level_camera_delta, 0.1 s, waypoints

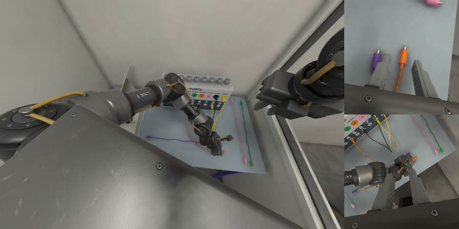R 255 258 179, 16 94 30, 88 0 -47, 25. L 300 716 188, 58 82 -4, -10 2 -99, 36. Base. Head 28 58. Camera 1610, 0 85 53, 100 0 0

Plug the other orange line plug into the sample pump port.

R499500500500500500500 L502502500500500500500 B500500500 E500499
